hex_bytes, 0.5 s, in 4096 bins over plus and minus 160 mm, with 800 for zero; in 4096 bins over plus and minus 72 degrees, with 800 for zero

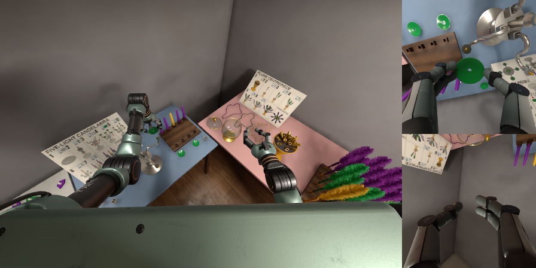R 234 507 333, -10 25 96, -98 17 -14, 23, tips 0 -20 145, 12 20 147, -12 20 147. L -290 670 456, -2 100 0, -90 -2 -43, 48, tips 0 35 145, 12 -29 147, -12 -30 147. Base. Camera 1683, 0 84 54, 100 0 0

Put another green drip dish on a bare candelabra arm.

7FF8027FB800800800CF88008008008008008008008008007D87A18147FC802810BD3800800800800800800800800800800800800
